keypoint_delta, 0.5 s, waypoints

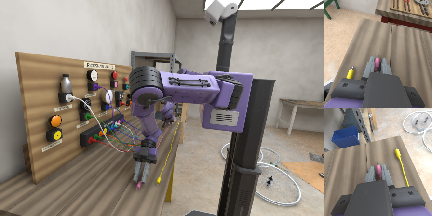R 86 407 1255, 17 64 75, 97 0 -23, 22. L -61 407 527, -14 64 -76, -98 1 19, 22. Base. Camera 435, 1 22 97, 100 -6 0

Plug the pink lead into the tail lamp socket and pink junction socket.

R502510500499500500499501500 L500509500501501500501501500 B500500500
